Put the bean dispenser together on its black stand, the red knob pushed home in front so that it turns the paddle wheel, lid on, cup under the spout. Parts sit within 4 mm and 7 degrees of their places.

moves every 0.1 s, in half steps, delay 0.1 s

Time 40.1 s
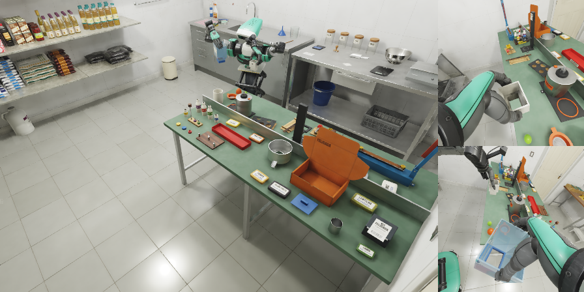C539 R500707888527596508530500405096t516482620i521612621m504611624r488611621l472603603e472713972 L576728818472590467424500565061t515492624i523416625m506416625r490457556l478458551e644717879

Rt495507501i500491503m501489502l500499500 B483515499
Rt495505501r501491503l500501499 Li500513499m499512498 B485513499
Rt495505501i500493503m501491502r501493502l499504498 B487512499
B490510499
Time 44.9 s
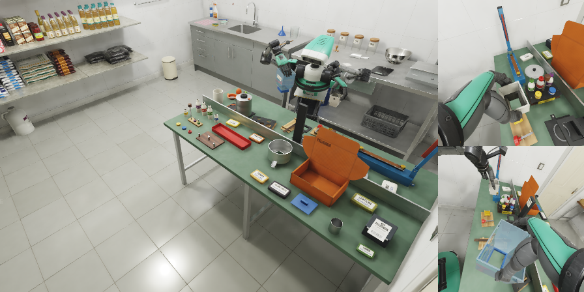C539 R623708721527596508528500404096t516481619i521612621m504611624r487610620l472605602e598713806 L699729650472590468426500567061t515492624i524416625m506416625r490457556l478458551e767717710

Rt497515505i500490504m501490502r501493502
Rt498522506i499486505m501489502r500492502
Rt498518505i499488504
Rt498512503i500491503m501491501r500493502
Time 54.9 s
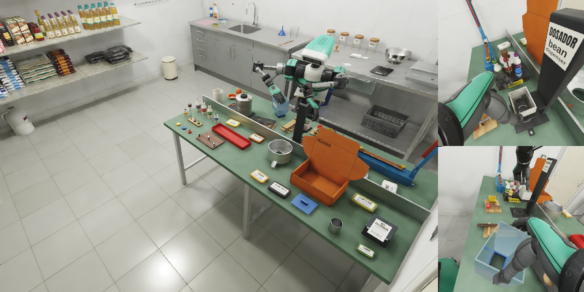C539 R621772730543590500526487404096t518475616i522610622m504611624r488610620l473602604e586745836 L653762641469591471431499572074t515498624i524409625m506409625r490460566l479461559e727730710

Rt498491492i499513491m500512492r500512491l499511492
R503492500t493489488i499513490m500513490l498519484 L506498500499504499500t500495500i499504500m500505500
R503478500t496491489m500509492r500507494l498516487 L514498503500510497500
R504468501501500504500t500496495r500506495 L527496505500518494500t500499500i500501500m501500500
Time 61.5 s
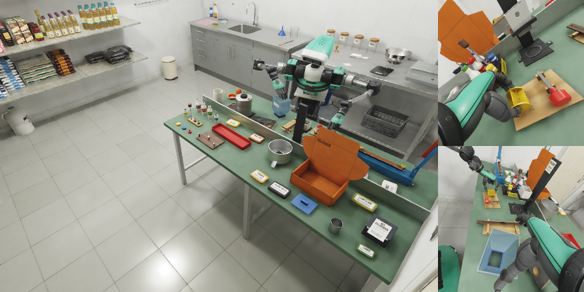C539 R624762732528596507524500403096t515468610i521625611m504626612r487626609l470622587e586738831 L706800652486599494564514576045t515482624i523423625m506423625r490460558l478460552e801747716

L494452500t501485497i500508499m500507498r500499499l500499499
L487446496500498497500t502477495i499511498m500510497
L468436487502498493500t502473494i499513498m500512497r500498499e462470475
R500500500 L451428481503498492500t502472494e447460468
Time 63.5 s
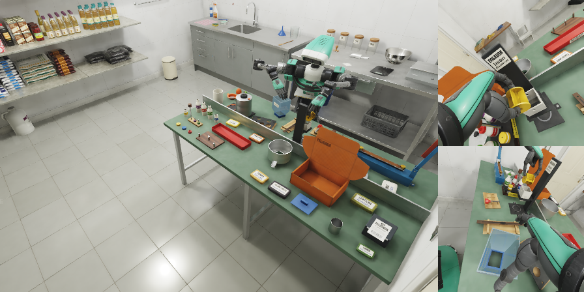C539 R624762732528596507524500403096t515468610i521625611m504626612r487626609l470622587e586738831 L655751636485599495572514568044t515482624i524423625m506423625r490457556l478458551e744729705

hold
L500500500
hold
Lt502481496m499509498
R503498503 L499500501
R504496513499494501500 L493502504497500503500
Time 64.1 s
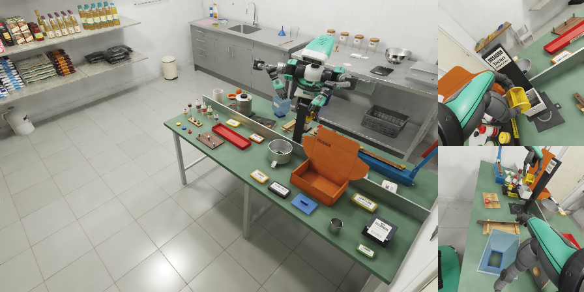C539 R624762732528596507524500403096t515468610i521625611m504626612r487626609l470622587e586738831 L655751636485599495572514568044t515482624i524423625m506423625r490457556l478458551e744729705

R504494521496488501500 L487506507493498507500
R507496516497484500500 L484510510491496508500
R507498502500480500500 L483510511491496508500
R507502490503482500500 L486512508494498506500
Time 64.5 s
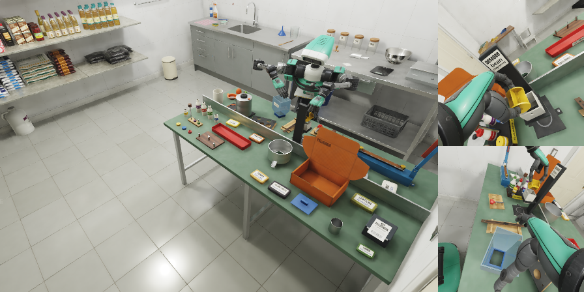C539 R625761735527596508533498406096t515468610i521625611m504626612r487626609l470622587e586739832 L652752638481598490570521568044t515482624i524423625m506423625r490457556l478458551e747730704

R506504489504486499500 L493514504497500506500e511502497
R504504493 L497514503e506498497
L501508501
L504504504
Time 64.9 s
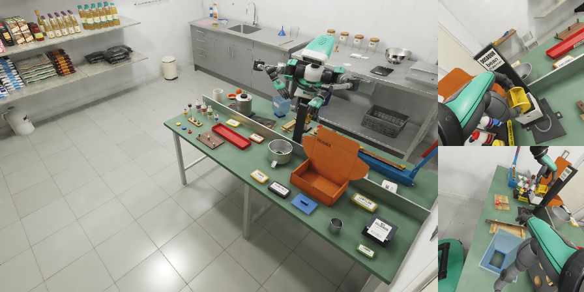C539 R626762733527596512541500409096t515468610i521625611m504626612r487626609l470622587e586738828 L650756638478597488569524568044t515482624i524423625m506423625r490457556l478458551e749730704

L506502506501500499500
L501508501504498493500
L496514496507500490500
L493518496510500490500
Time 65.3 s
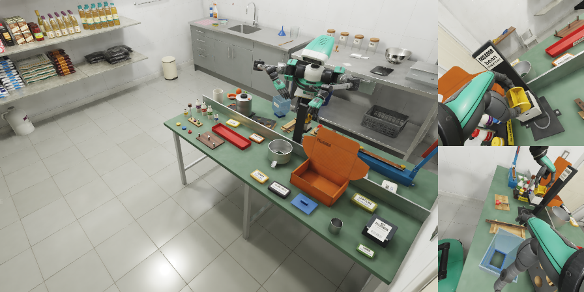C539 R626762733527596512541500409096t515468610i521625611m504626612r487626609l470622587e586738828 L651757639481598490569521569044t515482624i524423625m506423625r490457556l478458551e749730704

L493518496509500492500
L494518497506500494500
R501498501 L497520497503500494500
L499522499
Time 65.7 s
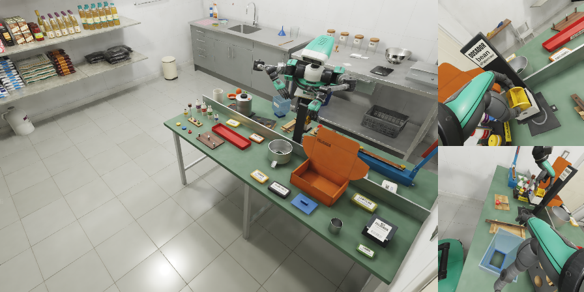C539 R626762733527596512541500409096t515468610i521625611m504626612r487626609l470622587e586738828 L650761638486599495570513570044t515482624i524423625m506423625r490457556l478458551e743732704

L500522500
L501518501
L503510503
L503504500
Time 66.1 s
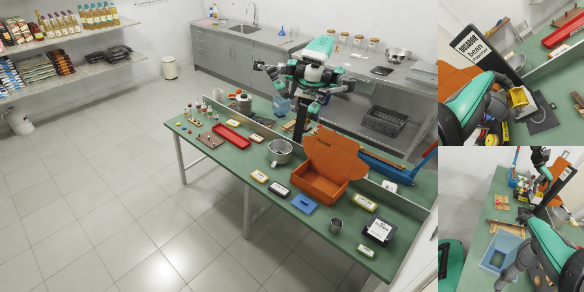C539 R626762733527596512541500409096t515468610i521625611m504626612r487626609l470622587e586738828 L649766638487599496570512570044t515482624i524423625m506423625r490457556l478458551e742734704

L500504500
hold
Lt501479496i498511499
hold
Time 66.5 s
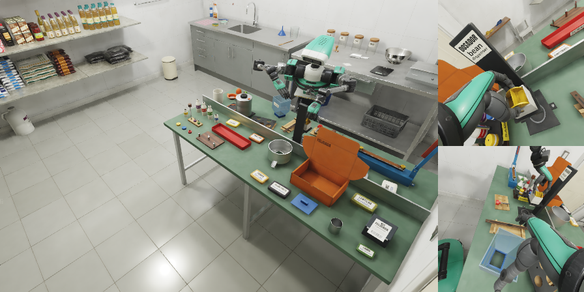C539 R626762733527596512541500409096t515468610i521625611m504626612r487626609l470622587e586738828 L650766638487599496570512570044t516482624i524423625m506423625r490457556l478458551e743734704

hold
L500500500
hold
hold
hold
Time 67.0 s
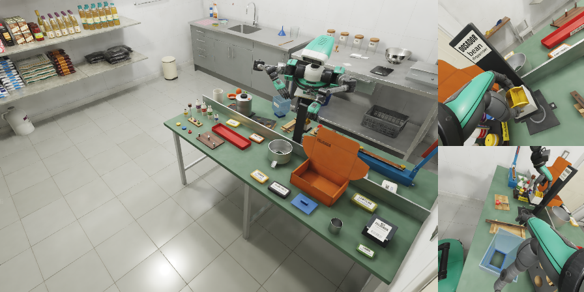C539 R626762733527596512541500409096t515468610i521625611m504626612r487626609l470622587e586738828 L650766638487599496570512570044t516482624i523423626m506423625r490457556l478458551e742734704

hold
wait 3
R500516500 Lt501485498i500508499m500507499
R500532500 L500502500t500496500i500502500m500502500
R500538500 Lt500501500i500499500m500499500
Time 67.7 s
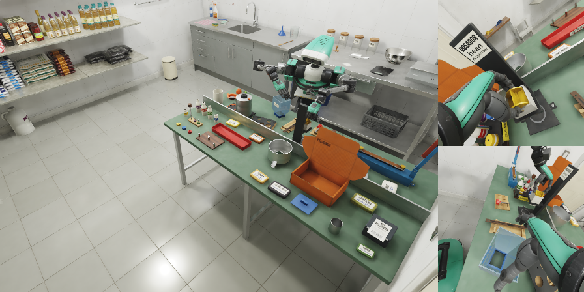C539 R626764733527596512541500409096t515468610i521625611m504626612r487626609l470622587e586739828 L650766638487599496570512570045t516482624i523423626m506423625r490457556l478458551e742734704

R497536500 Lt500501500i500499500m500499500
R500532500 Lt500502500i500498500m500498500
R500530500 L503500500t500502500i500498500m500498500
R500526500 L506484503t500505500i499496500m500496500
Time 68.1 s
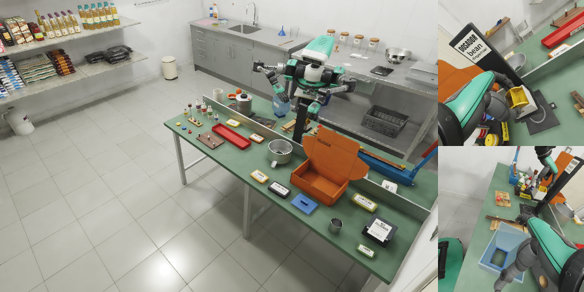C539 R626771733527596512541500409096t515468610i521625611m504626612r487626609l470622587e586741829 L650766638487599496570512570048t516484624i524420626m506420626r490457556l478458551e742734704

R500522500t500502502i500497502m500497502r500498502l501497503 L507466504
R501514501t500508506i500492507m500492507r500492506l502492508 L508458506t500504500i500499500m500499500r500501502l500501501
Rt500512508i500488509m500488509r500488509l501489510 L508462506r500502504l500500503
Rt500505504i500487508m500488508r500488508l501490509 L506476503r500501503l500501503
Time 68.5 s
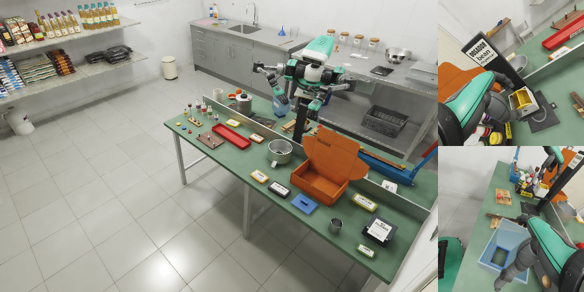C539 R626775733527596512541500409096t515471614i521621616m504621617r487621613l472617593e585743830 L651759639487599496570512570056t515488624i523417626m506417626r490458557l478459552e743732704

Rt500502500i500498500m500500498r500496503l500499500 Lt499500500r500501506l501502506
Rl501500500 Lr500501505
Rt499508503i500499500m500501499r500499501l500496503 Lr500501505l500500503
Rt499506503i500497502r500496502l499495504 Ll500500502
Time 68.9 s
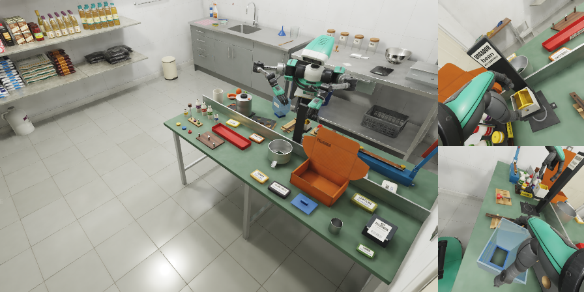C539 R626775733527596512541500409096t516474615i521615618m504617617r487614617l473613596e585743830 L652758639487599496570512570056t515489624i523418626m506418626r490460564l479461558e744731704

R500500500l499499500
Ri500497501r500498501 Lr500500501
Rt497503501i500497501l500495503 L500500500
Rt496504501i500496501m500499500
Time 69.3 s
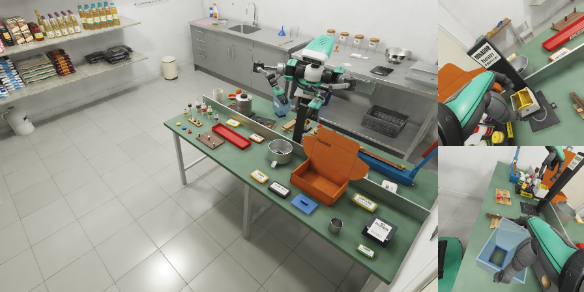C539 R626775733527596511541500409096t518478617i521613619m504614620r487612619l472612597e585743830 L652757639487599496570512570056t515489624i523418626m506418626r490460566l478461559e744731704

Rt496504502i500496502r500498501
Rt495505502
Rt495507502i500496502m500499500l500498502
Rt495509503i500495502
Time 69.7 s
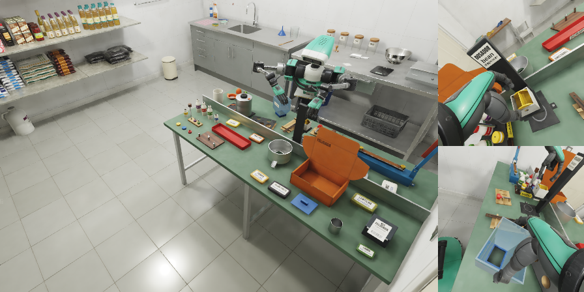C539 R626775733527596511541499409096t518478618i521613620m504614620r487611620l472610598e585743830 L652757639487599496570512570056t515489624i523418626m506418626r490460566l478461559e744731704

Rt494509503i500494502m500498501r501498500
Rt495509503i500493503r501497501
Rt495510503i500492503
R500502500t495511503i500491503m500498500r500498501 L500500503501500501500
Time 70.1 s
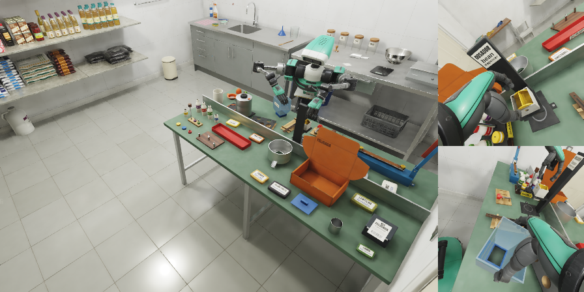C539 R626775733527596512541500409096t518480618i521613620m504612621r488611619l472611598e585743830 L652757639487599496570512570056t515489624i523418626m506418626r490460566l478461559e744731704

R499488499t495512503i500490503r500497501 L500498514501498504500
R499470499t495513504r500496501 L500494531501494507500
R497452497 L501490555503488511500
R493440498500502500500t496514504i500489504m500497501e502478493 L503494575505484517500e559482501
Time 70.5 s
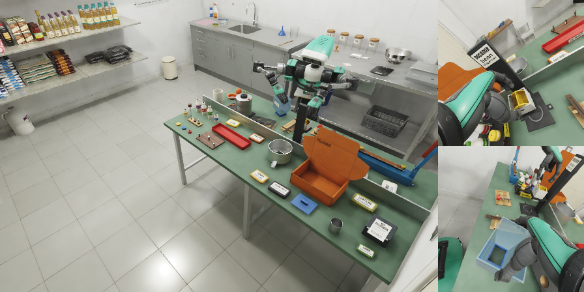C539 R626771733527596512541500409096t517480619i521613619m504612620r487611619l472611597e585742829 L651757644483599496568514572056t515489624i523418626m506418626r490460566l478461559e747730704

R482426498500506500500t497516504i500489504r501497501e503476492 L500504586508482517500
R472414494499508501500e506472492 L499512590510480519500
R465410492500510500500t497518505i500487504m500496501r501496501 L494522592512478519500
R465408490500510500500 L493524588514480517500
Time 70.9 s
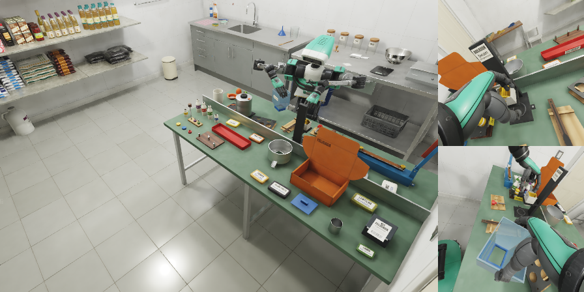C539 R621755732527596510537500407096t516481619i521613619m504612621r487612619l472611597e586737828 L651758662470596498555519582056t515489624i523418626m506418626r490460566l478461559e759728704

R466410491500508500500t497519505i500485505m500495501l500496503 L490518582514480514500
R472418494500508500500t497521505 L492516575513482513500e503492503
R479438495500506500500 L492512558510486510500e500492503
R486458497t497523505i500484504m500495501 L495508538507492507500e499496501
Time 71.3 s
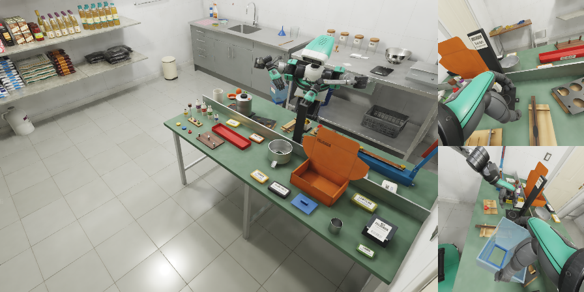C539 R614737730528596509531500405096t516480619i521612620m504612621r487611619l472611598e588732823 L648762679460592501541516590056t515489624i523418626m506418626r490460566l478461559e763727705

R493482498501502501500 L498508518
Rt497525506i500483505m501494501
hold
Rt497527506i500482505m500493501r500495502l500497502
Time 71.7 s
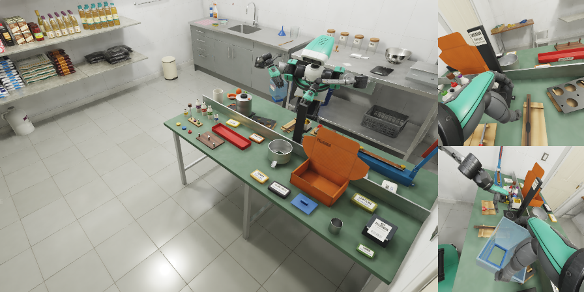C539 R613734730528596509529500404096t516481619i521612620m504611621r488611619l472611598e588729821 L648763682458591503538515591056t515489624i523418626m506418626r490460566l478461559e763727705

hold
R500498500t498530506i500481505
B501500503
Rt497532506i500480505m500492501r501494502 B502498510
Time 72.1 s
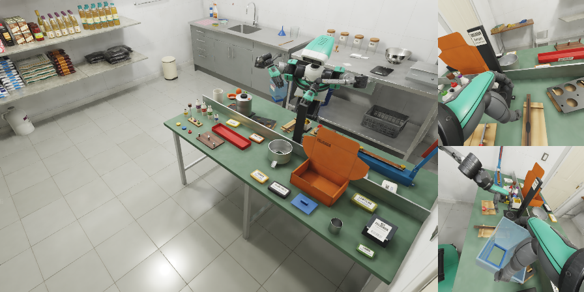C539 R613734730528596509529500404096t517480619i521612620m504611621r487611619l472610598e588729821 L648763682458591503538515591056t515489624i523418626m506418626r490460566l478461559e763727705

B505496521
Rt496534506i501478506m501491502 B508494533
L499500499 B511493544
Rt496536506i501477506r501493502 B513491554
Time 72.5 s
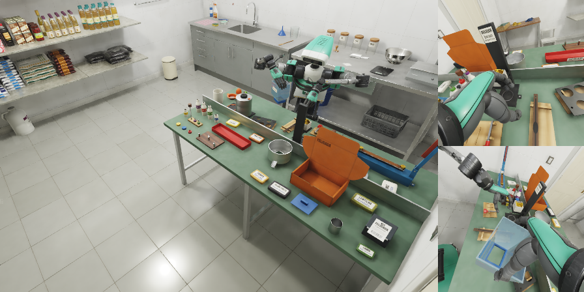C539 R617734721527596511536500407096t517481619i521612620m504611621r487611619l472610598e586729812 L655763677458591499531515594056t515489624i523418626m506418626r490460566l478461559e767727707

B515490562
Rt496534506 B517489569
Rt496533506i500478506 B518489574
Rt495532506r500494502 B519488578
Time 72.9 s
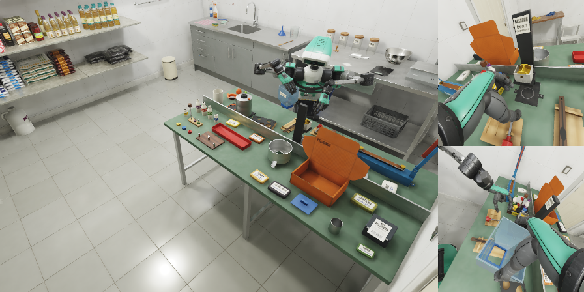C539 R630734700524596516553500415096t517480619i521612620m505611621r488610619l472610598e582729786 L676763663459591492513515598056t515489624i523418626m506418626r490460566l478461559e779727714

B520488580
Rt495530505i500479505m500492501 B520488580
B519488578
Rt495528505 B518488575
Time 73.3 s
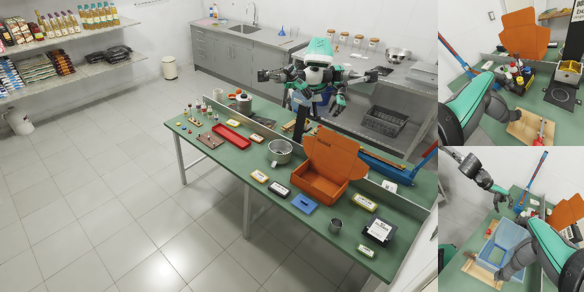C539 R651734678520596521572500430096t517481619i521612620m504611621r487611619l472610598e585729750 L704763653462591482490515598056t515489624i523418626m506418626r490460566l478461559e793727726

Rt494529506r501493502 B517489570
Rt494531506i501478506m500491502 B515490563
B513491554
B511492545
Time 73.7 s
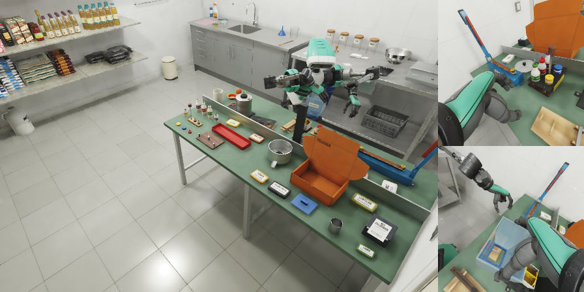C539 R673734663515596525584500446096t517480619i521612620m504611621r488610619l472610598e594729720 L730763650466591475470515594056t515489624i523418626m506418626r490460566l478461559e803727740

R499498501499500499500t495530505i500479505r500494502l500498501 B509494535
R499498501 B506496525
Rt496529506i500480505m501492501 B503498513
hold
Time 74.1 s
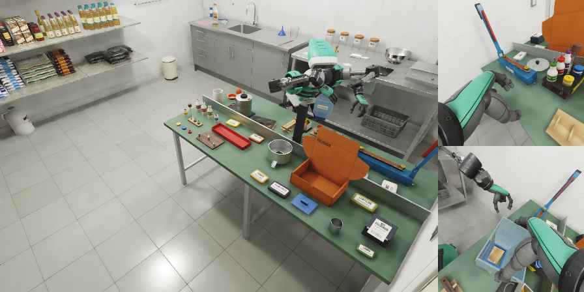C539 R684734658513596526589500455096t516480619i521611620m504611621r487610620l472610598e601730705 L742763650469591472462515591056t515489624i523418626m506418626r490460566l478461559e807727748

R499496504t496531506i501478505m500491501r501493502
hold
hold
hold
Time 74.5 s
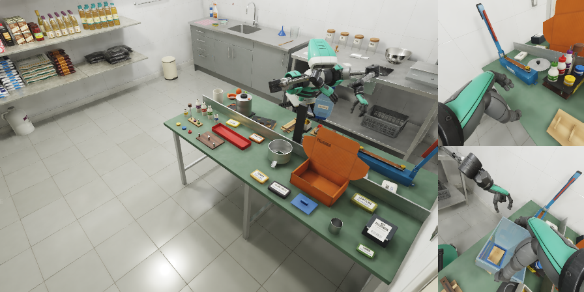C539 R684734658513596526589500455096t516480619i521611620m504611621r488610620l472610598e602730704 L742763650469591472461515591056t515489624i523418626m506418626r490460566l478461559e807727749

L491516508496502504500t500497500i500502500m500503500
L480536519490502507500t501495500
L468558531487500513500t501485498i500507499m500507498r500499498l501500498
Rt496530506i500479505r500494502 L456572538484498518500t500497500i500502500m500502500r499500500l501500500
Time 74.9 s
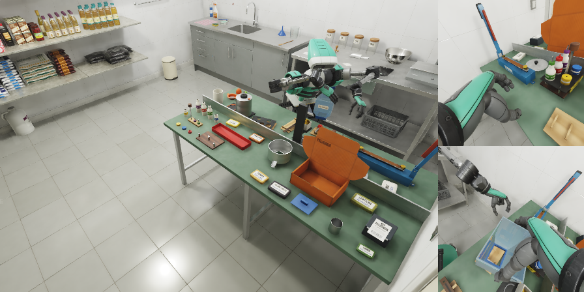C539 R684734658513596526589500455096t516480619i521611620m504611621r488610620l472610598e602730704 L740768652466588468462518591050t515485624i523419626m506421626r490460566l478461559e808729749

L444578543487492521500t500503500m500499500
L434574547491486522500r500500501e492544474
L427566551495480524500e481540463
L424560557498476524500e467542451
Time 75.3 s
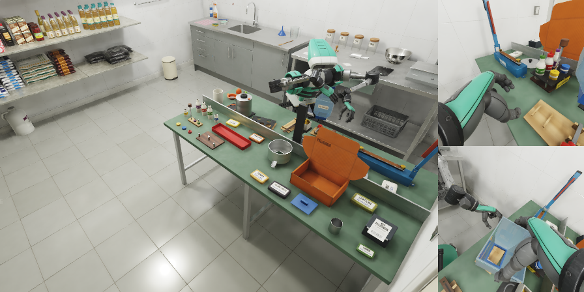C539 R685734658513596526589500455096t516480619i521611620m504610621r487610620l472610598e602730704 L727784661456579458452518586049t515485624i523421626m506421625r490460566l479461559e810739747

L423550561501474521500e453542443
L424542565504470521500e440540438
Rt496529506r500493502l499499501 L428532564505470520500e430536440
L435526563507472516500e424534445
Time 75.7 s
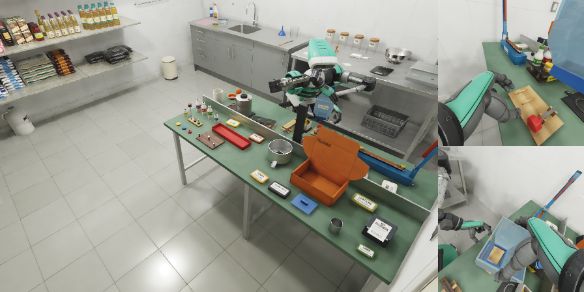C539 R684734658513596526589500455096t516480619i521611620m504610621r487610620l472610598e602730704 L710794674453572450434508574050t515485624i523421626m506421625r490460566l479461559e800748735

L451518550505478511500
L467510532504486507500
L484504515503494503500
L497500506501498501500
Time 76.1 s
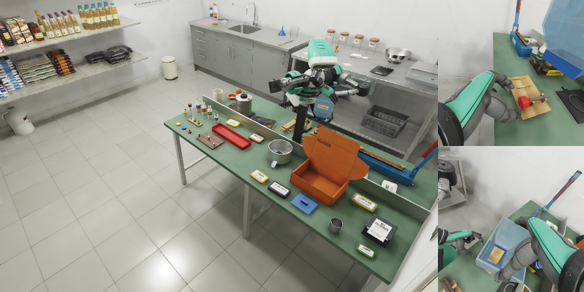C539 R684734658513596526589500455096t516480619i521611620m504611621r487610620l472611598e602730704 L701797683455571446424500565050t515485624i523421626m506421625r490460566l479461559e787754726

hold
hold
hold
R492492483500504497500 L493512490
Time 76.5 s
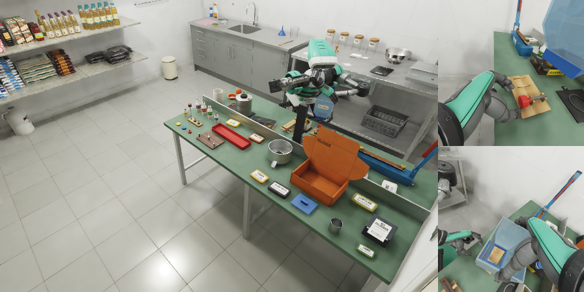C539 R684734658513596526589500455096t516480619i521611620m504611621r487610620l472611598e602730704 L701797683454571446423500564050t515485624i523421626m506421625r490460566l479461559e786755726

R484484463501508496500 L485524481e486524494
R474474439501512496500t497528506m501491502 L483528480e485538496
R466466422501518496500 L486526480e486532497
R462460415501522496500 L488522481e486522497
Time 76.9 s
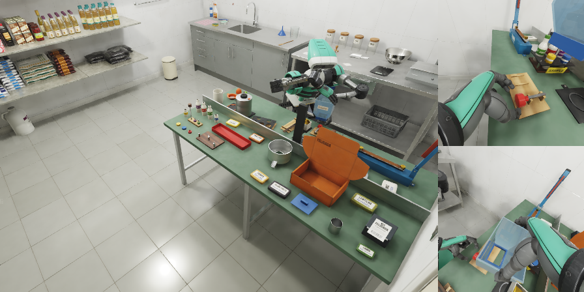C539 R680730648518595525586498449096t516480619i521611620m504611621r487610620l472611598e604729703 L698802680455571446423500564050t515485624i523421626m506421625r490460566l479461559e784759725

R457460413501526499500 L488520484e486526500
R450468417499528504500 L487518487e487532501
R450476426498528507500 L489516489t500496500i500504499m500503500e487528501
R457486444498522507500t497527506m500491502l500498501 L494510494t500491500i500509499m500508500e493516501
